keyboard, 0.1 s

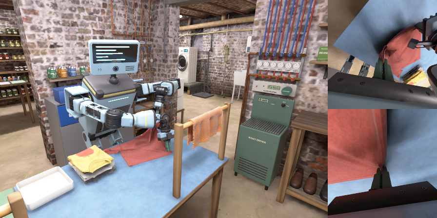R 36 642 1076, 17 95 -26, 84 0 54, 3. L -50 511 1294, -18 93 -31, -13 -33 -93, 3. Base. Camera 1478, 0 32 95, 100 -1 0

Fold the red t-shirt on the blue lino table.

R> a1 r8 s1 x3 L> r5 e1 l1 z2
